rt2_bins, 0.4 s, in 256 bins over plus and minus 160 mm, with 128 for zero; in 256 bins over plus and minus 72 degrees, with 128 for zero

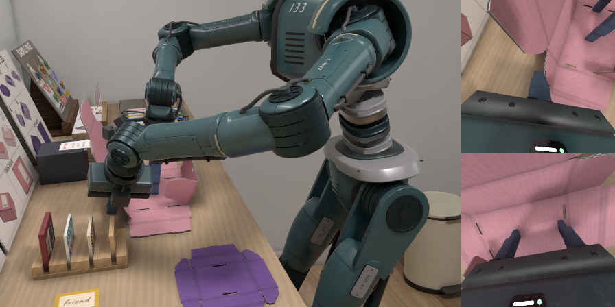R 445 -20 16, 18 1 -98, 2 -100 0, 76. L 527 156 37, 25 -60 -76, -97 -15 -20, 0. Base. Camera 441 1186 451, -14 -94 -30, -99 16 -5

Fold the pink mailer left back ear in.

0 128 128 128 128 128 128 78 95 90 138 135 127 128 255 128 128 128
